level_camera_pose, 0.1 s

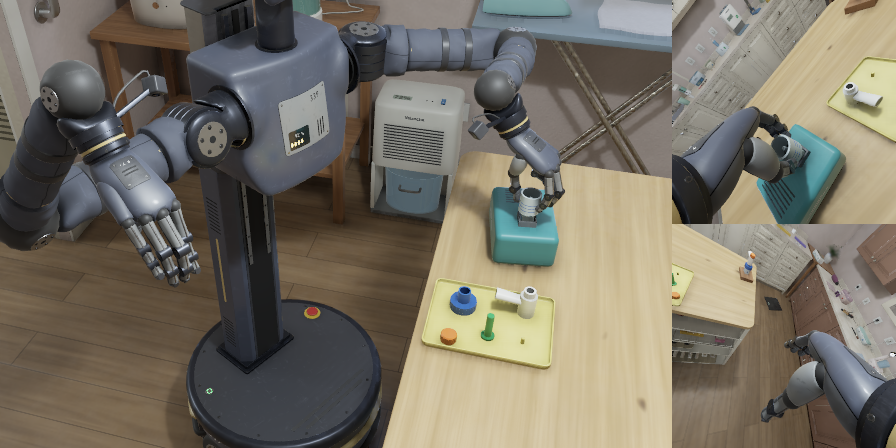R -230 616 725, 0 100 0, 73 0 -68, 96, tips 15 -12 123, 21 106 124, 4 106 125, -13 107 122, -28 104 102. L 361 837 1118, 1 100 0, -83 1 56, 31, tips 15 -24 124, 24 -69 125, 6 -70 125, -10 -42 56, -22 -42 51. Base. Camera 966, 0 62 78, 100 1 0
R443654431500600500573500432096t500500500i500500500m500500500r500500500l500500500 L590709530501600500417501556031t500500500i500500500m500500500r500500500l500500500 B500500500

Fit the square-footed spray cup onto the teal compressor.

L590711530501600500417501556016t501483496i499509498m500509497l501500500
